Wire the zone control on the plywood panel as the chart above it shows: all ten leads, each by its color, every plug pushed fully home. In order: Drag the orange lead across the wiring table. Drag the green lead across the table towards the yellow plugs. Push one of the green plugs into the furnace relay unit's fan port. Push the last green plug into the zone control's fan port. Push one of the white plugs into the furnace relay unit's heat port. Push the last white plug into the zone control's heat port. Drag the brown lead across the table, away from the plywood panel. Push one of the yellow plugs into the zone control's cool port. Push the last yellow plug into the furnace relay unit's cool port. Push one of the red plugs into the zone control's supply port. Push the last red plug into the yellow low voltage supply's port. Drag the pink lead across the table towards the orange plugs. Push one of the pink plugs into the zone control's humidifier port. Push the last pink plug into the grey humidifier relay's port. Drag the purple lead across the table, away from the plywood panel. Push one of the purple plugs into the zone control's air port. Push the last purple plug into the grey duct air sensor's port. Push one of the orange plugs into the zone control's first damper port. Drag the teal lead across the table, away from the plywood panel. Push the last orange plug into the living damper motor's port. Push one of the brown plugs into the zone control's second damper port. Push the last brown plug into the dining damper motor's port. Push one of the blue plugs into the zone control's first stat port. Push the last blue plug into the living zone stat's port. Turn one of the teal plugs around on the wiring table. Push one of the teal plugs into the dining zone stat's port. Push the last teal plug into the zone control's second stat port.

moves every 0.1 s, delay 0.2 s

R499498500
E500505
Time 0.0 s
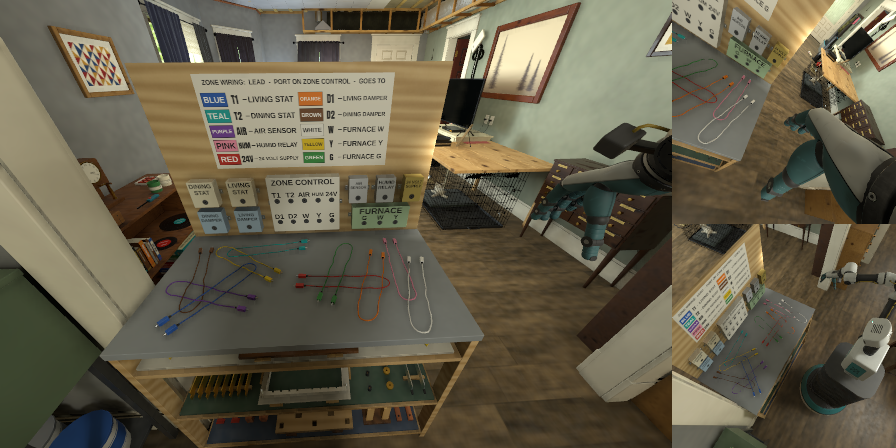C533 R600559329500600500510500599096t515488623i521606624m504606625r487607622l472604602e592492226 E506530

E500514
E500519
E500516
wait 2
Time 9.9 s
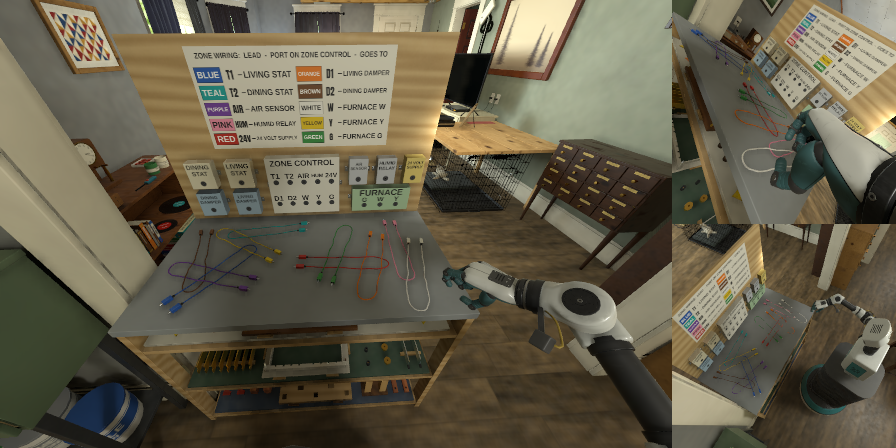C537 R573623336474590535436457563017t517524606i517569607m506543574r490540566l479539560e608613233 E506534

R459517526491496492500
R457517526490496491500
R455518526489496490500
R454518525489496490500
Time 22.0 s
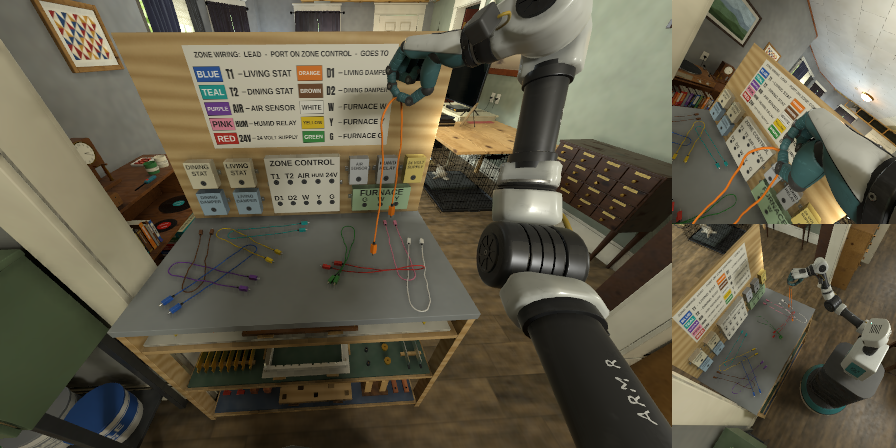C538 R531520374466585541442447562000t517537608i520549608m507545563r490543556l478541551e566559303 E506534

hold
hold
hold
hold
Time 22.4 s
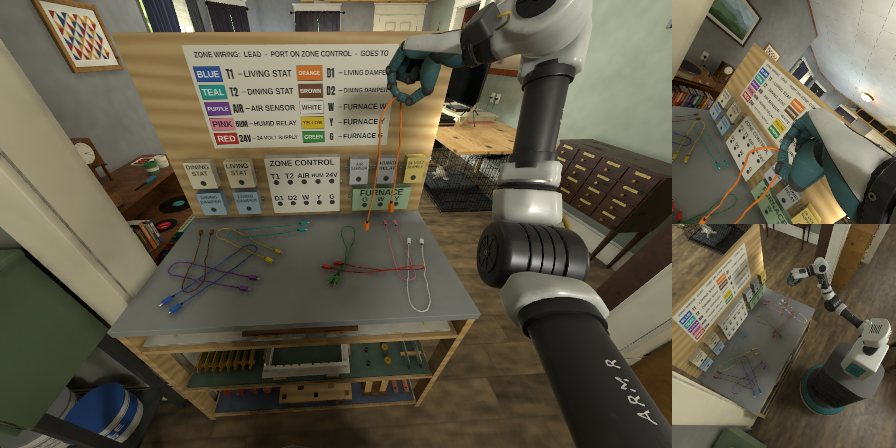C538 R531520374466585541442447562000t517537608i520549608m507545563r490543556l478541551e566559303 E506534

hold
hold
hold
hold
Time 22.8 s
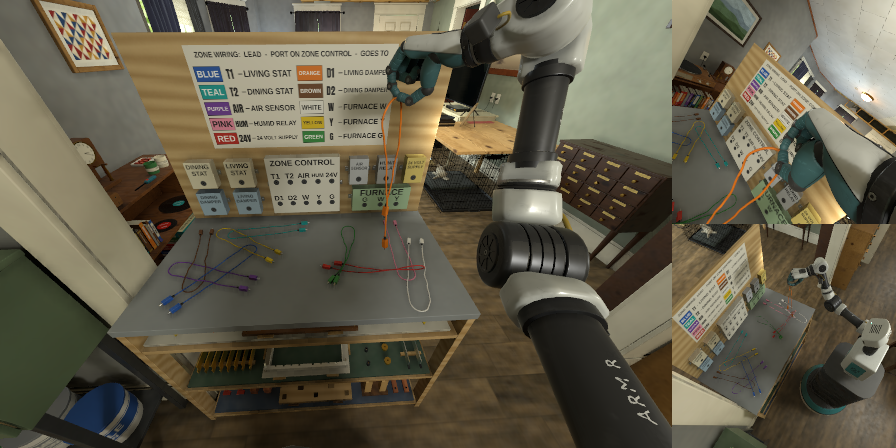C538 R531520374466585541442447562000t517537608i520549608m507545563r490543556l478541551e566559303 E506534

hold
hold
hold
hold
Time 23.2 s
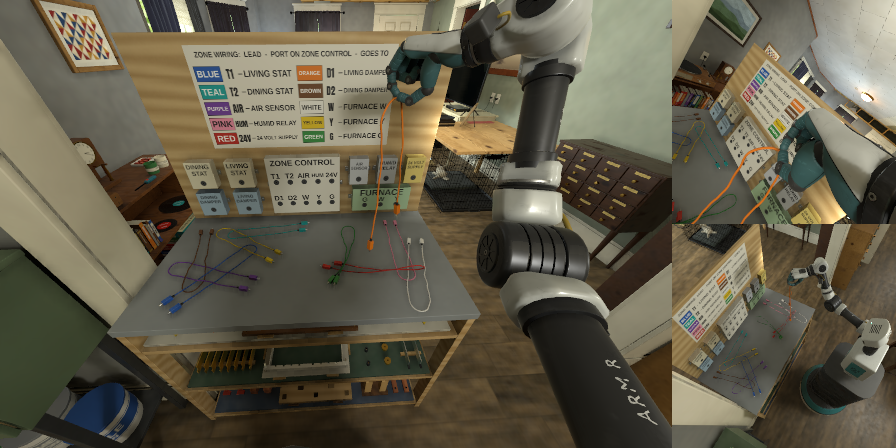C538 R531520374466585541442447562000t517537608i520549608m507545563r490543556l478541551e566559303 E506534

hold
hold
hold
hold
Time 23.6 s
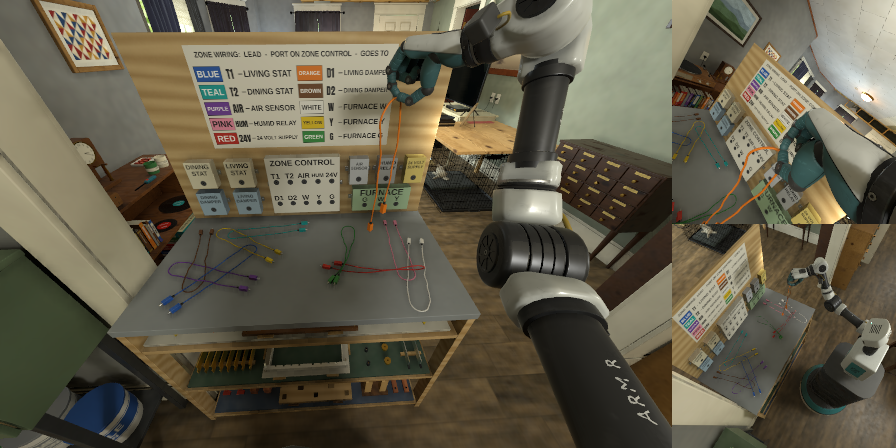C538 R531520374466585541442447562000t517537608i520549608m507545563r490543556l478541551e566559303 E506534

hold
hold
hold
hold
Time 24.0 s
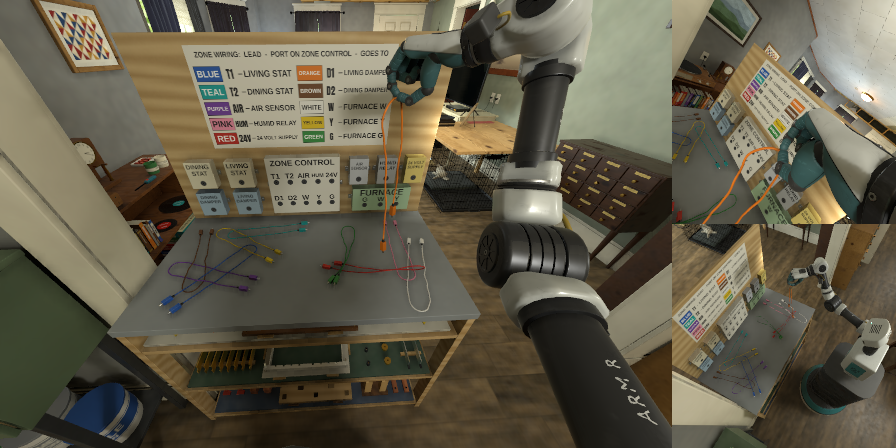C538 R531520374466585541442447562000t517537608i520549608m507545563r490543556l478541551e566559303 E506534

hold
hold
hold
hold
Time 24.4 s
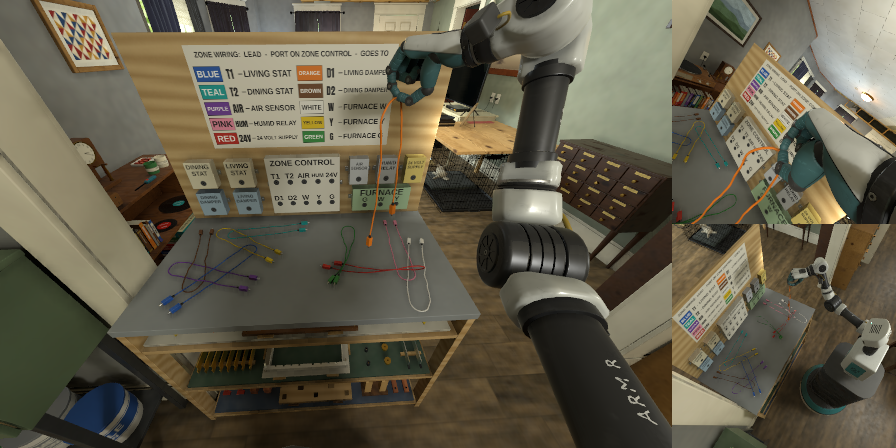C538 R531520374466585541442447562000t517537608i520549608m507545563r490543556l478541551e566559303 E506534

hold
hold
hold
hold
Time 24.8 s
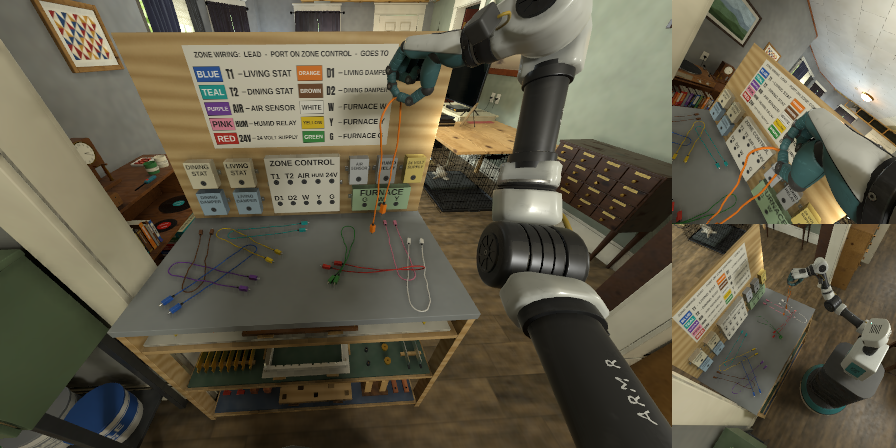C538 R531520374466585541442447562000t517537608i520549608m507545563r490543556l478541551e566559303 E506534

hold
hold
hold
hold
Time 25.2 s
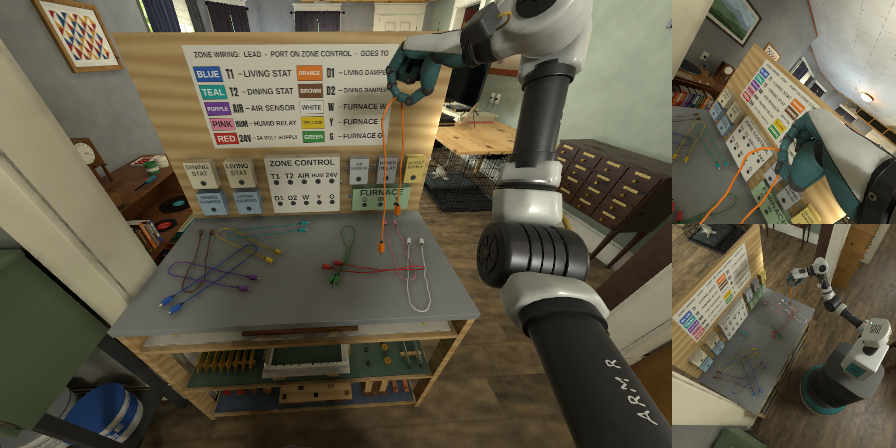C538 R531520374466585541442447562000t517537608i520549608m507545563r490543556l478541551e566559303 E506534

hold
hold
hold
hold
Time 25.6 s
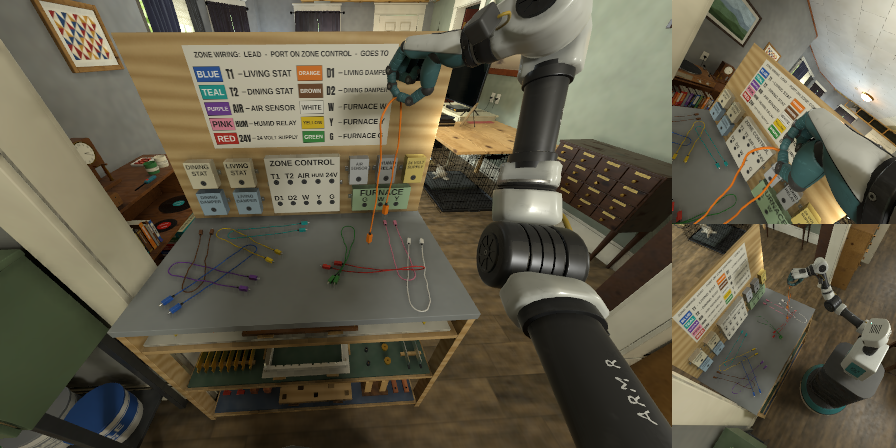C538 R531520374466585541442447562000t517537608i520549608m507545563r490543556l478541551e566559303 E506534

hold
hold
hold
hold
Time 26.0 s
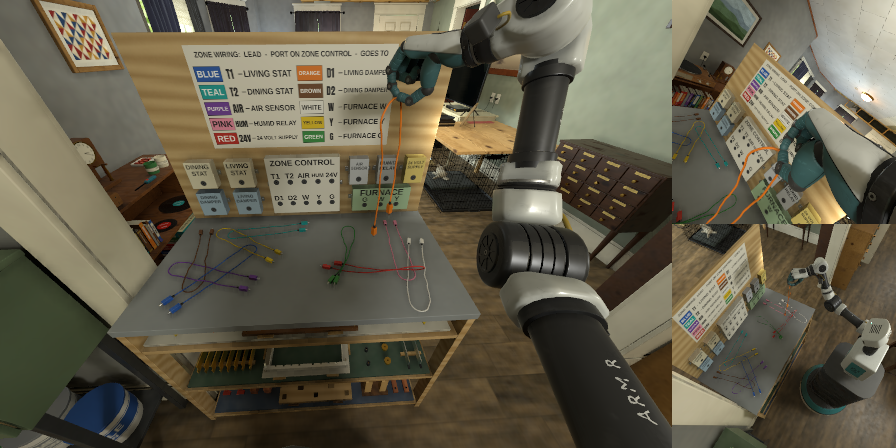C538 R531520374466585541442447562000t517537608i520549608m507545563r490543556l478541551e566559303 E506534

hold
hold
hold
hold
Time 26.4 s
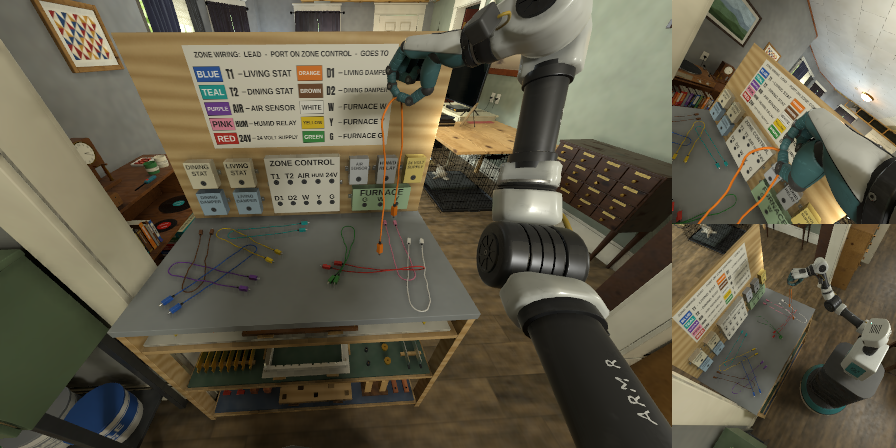C538 R531520374466585541442447562000t517537608i520549608m507545563r490543556l478541551e566559303 E506534

hold
hold
hold
hold
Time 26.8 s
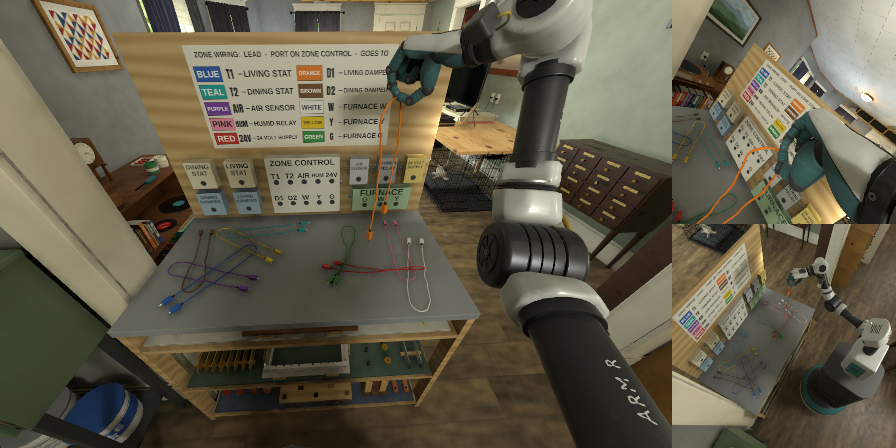C538 R531520374466585541442447562000t517537608i520549608m507545563r490543556l478541551e566559303 E506534

hold
hold
hold
hold
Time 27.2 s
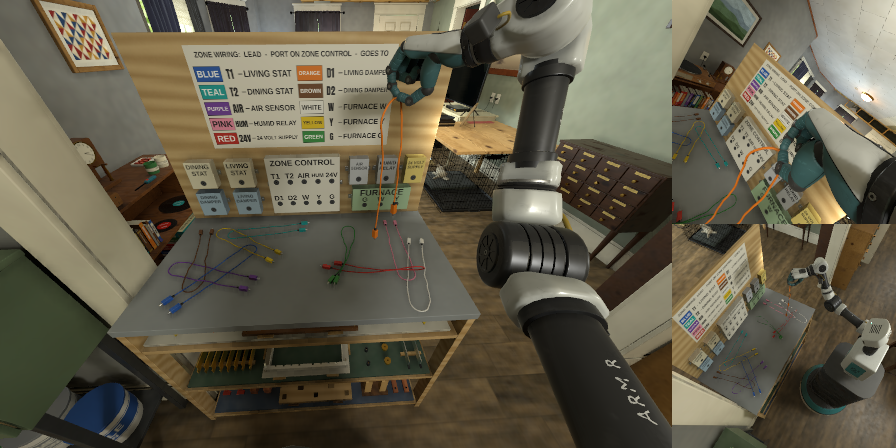C538 R531520374466585541442447562000t517537608i520549608m507545563r490543556l478541551e566559303 E506534

hold
hold
hold
hold
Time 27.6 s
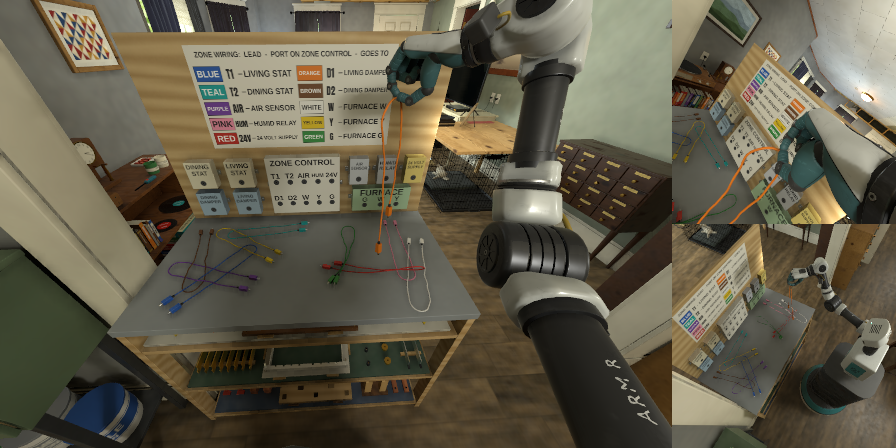C538 R531520374466585541442447562000t517537608i520549608m507545563r490543556l478541551e566559303 E506534

hold
hold
hold
hold
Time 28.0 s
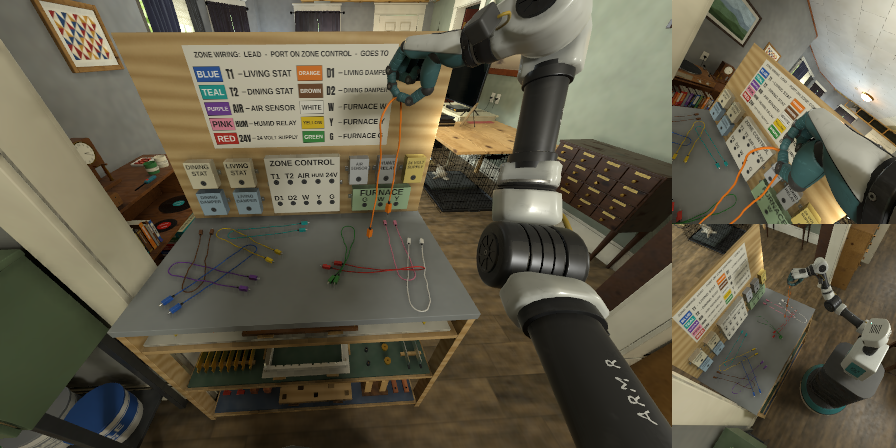C538 R531520374466585541442447562000t517537608i520549608m507545563r490543556l478541551e566559303 E506534

hold
hold
hold
hold
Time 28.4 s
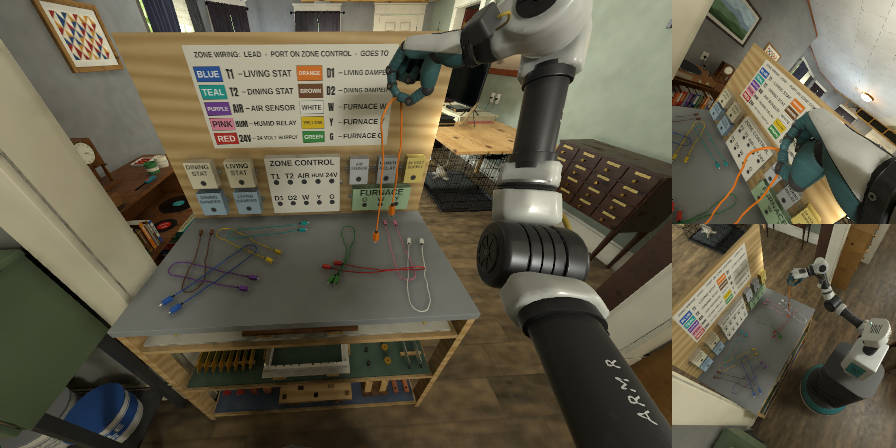C538 R531520374466585541442447562000t517537608i520549608m507545563r490543556l478541551e566559303 E506534

hold
hold
hold
hold
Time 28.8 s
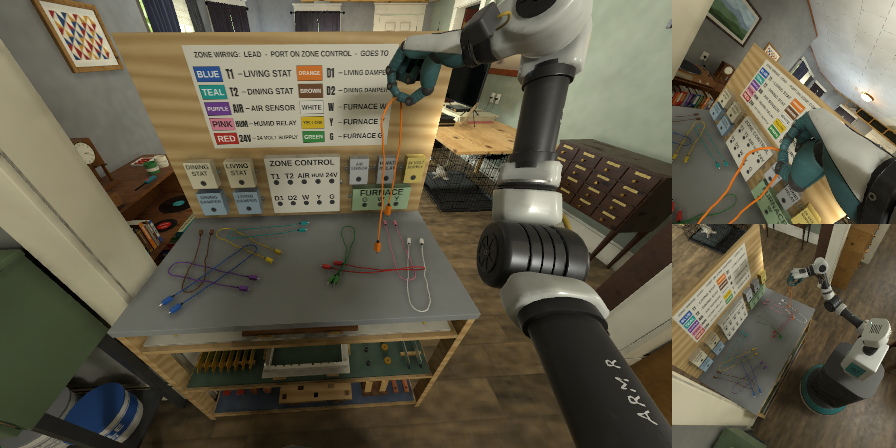C538 R531520374466585541442447562000t517537608i520549608m507545563r490543556l478541551e566559303 E506534

hold
hold
hold
hold
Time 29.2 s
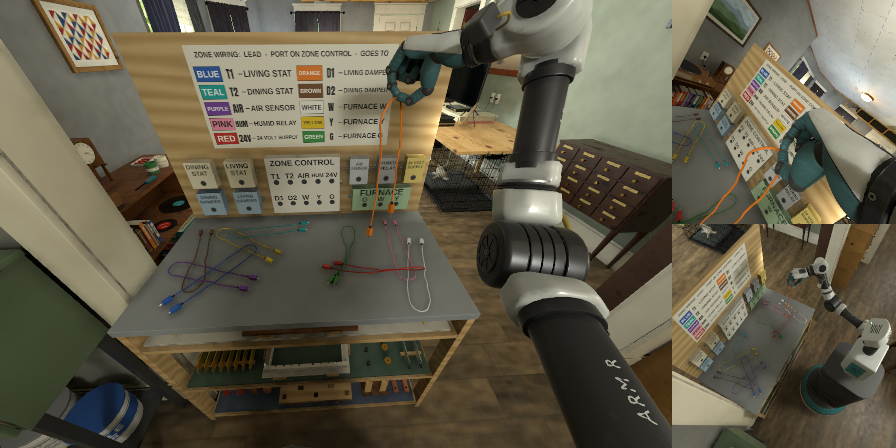C538 R531520374466585541442447562000t517537608i520549608m507545563r490543556l478541551e566559303 E506534

hold
hold
hold
hold
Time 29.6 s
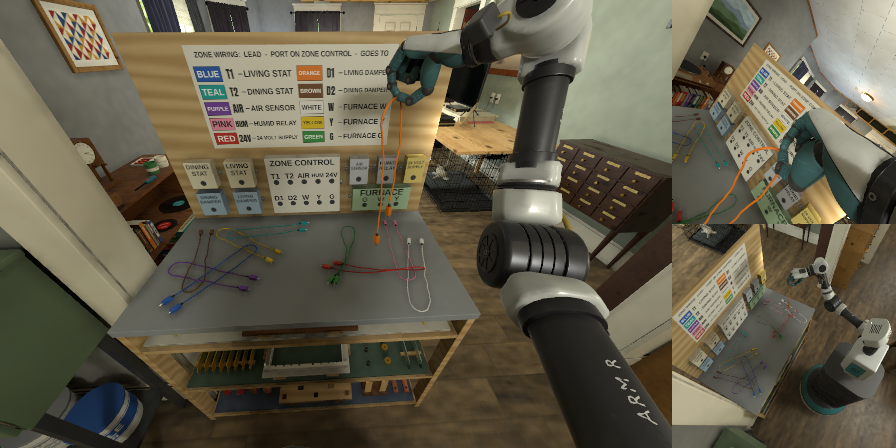C538 R531520374466585541442447562000t517537608i520549608m507545563r490543556l478541551e566559303 E506534

hold
hold
hold
hold
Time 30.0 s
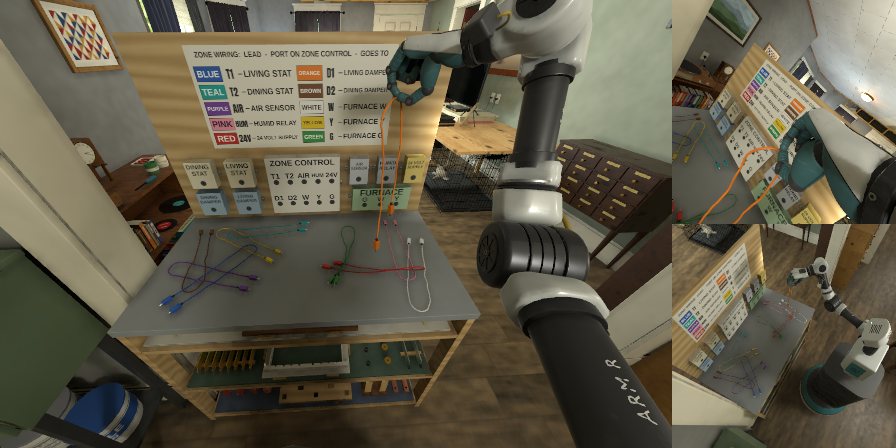C538 R531520374466585541442447562000t517537608i520549608m507545563r490543556l478541551e566559303 E506534

hold
hold
hold
hold
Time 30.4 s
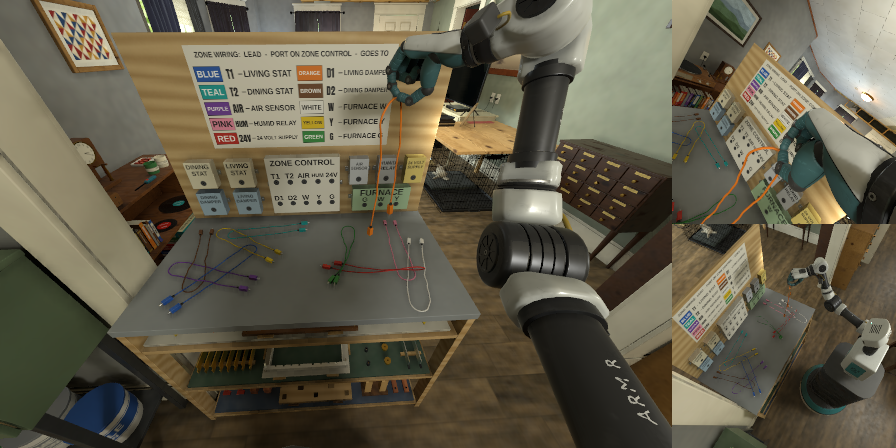C538 R531520374466585541442447562000t517537608i520549608m507545563r490543556l478541551e566559303 E506534

hold
hold
B501501502
B507504508
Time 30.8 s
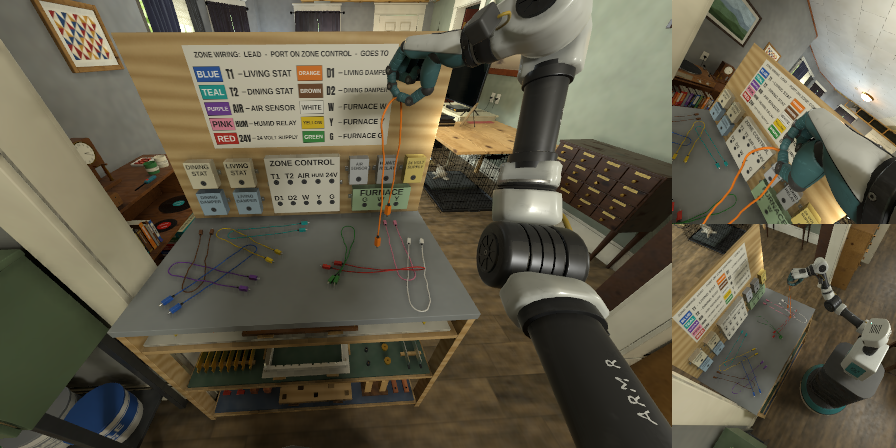C538 R531520374466585541442447562000t517537608i520549608m507545563r490543556l478541551e566559303 E506534

B516510519
B525516530
B532521540
B537524547
